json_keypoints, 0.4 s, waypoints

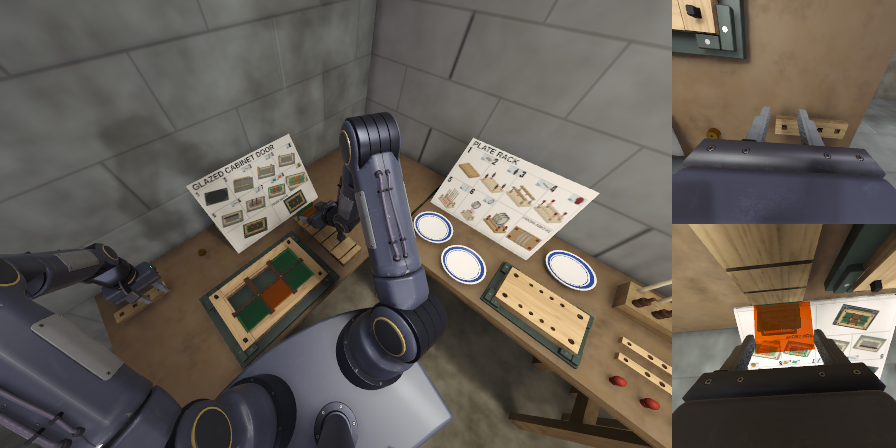R 562 -203 91, 78 24 -58, -30 96 0, 84. L 503 357 73, 0 0 -100, -30 95 0, 39. Base. Camera 39 -34 767, 52 -27 -81, -46 -89 0
{"right": {"points": [468.4, -232.4, 160.0, 577.5, -253.1, 90.8, 546.6, -153.5, 90.9]}, "left": {"points": [502.4, 357.0, 193.4, 493.7, 385.5, 73.4, 511.5, 328.9, 73.4]}, "base": [0.0, 0.0, 0.000]}

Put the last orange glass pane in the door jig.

{"right": {"points": [466.5, -138.3, 203.7, 543.3, -166.1, 102.7, 514.0, -71.0, 103.2]}, "left": {"points": [502.3, 358.0, 193.2, 493.5, 386.7, 73.2, 511.4, 329.5, 73.2]}}
